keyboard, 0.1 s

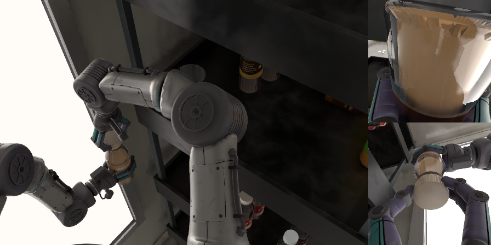R -185 608 444, -6 100 2, -76 -3 -65, 26, tips 0 -19 95, 8 17 96, -8 21 96. L -174 714 470, 71 1 71, -71 1 71, 12, tips 0 15 93, 8 -7 93, -8 -9 93. Camera 1771, -5 78 62, 100 7 0

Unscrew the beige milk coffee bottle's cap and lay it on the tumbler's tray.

R> w1 i1 q12 x15 L> x12
